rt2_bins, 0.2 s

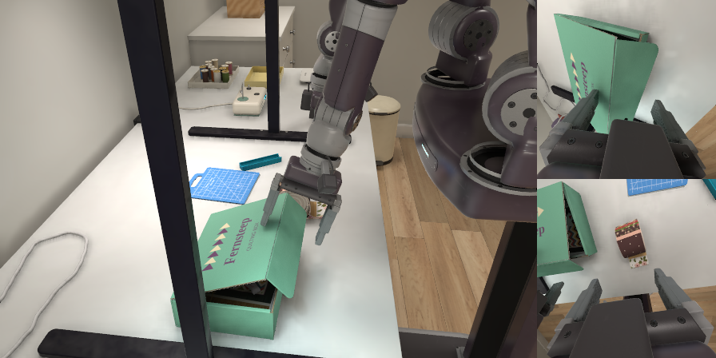R 340 -78 926, 10 10 -99, -4 -99 -10, 94. L 373 137 869, 31 19 -93, -95 4 -31, 94. Camera 318 764 1362, 13 -84 -53, -99 -14 -2

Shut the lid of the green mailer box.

0 128 126 128 128 128 128 0 123 128 109 128 128 128 0
